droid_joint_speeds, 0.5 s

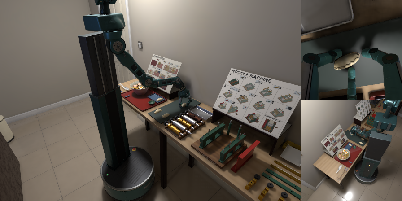R joints -60 27 58 -25 -52 -140, 365 421 27, 0 0 -100, -88 -48 0, 50, tips 0 -33 152, 29 17 152, -29 17 152. Torso joints 788. Base. Camera 933 -772 836, -53 68 -50, 81 59 -5

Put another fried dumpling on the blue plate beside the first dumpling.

[0.00, 0.00, 0.00, 0.00, 0.00, 0.00, 0.77, 0.000, 0.011, 0.000, -0.010, -0.005, 0.000, 0.009, -0.005, 0.000, 0.000, 0.000, 0.000, 0.000]
